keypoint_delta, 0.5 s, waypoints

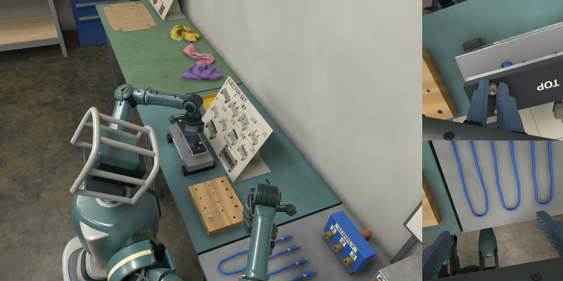R 173 893 532, 0 100 0, 40 0 -92, 110. L -32 993 1042, -1 100 0, 13 0 99, 12. Base. Camera 1140, 3 68 73, 100 -5 0

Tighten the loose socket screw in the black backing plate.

R500500500 L500499501503500515499500485 B500500500
